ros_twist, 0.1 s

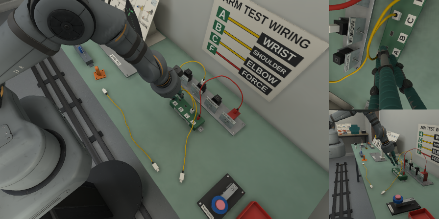R 561 -4 85, 44 -3 -90, -50 -84 -22, 19. Base. Camera 231 -270 706, 33 36 -87, 75 -67 1

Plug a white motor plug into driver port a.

twist: {linear: {x: -0.007, y: 0.000, z: -0.007}, angular: {x: 0.07, y: -0.04, z: 0.01}}
gripper: {position: 0.010}
cmd_vel: {linear: {x: 0.000, y: 0.000}, angular: {z: 0.00}}
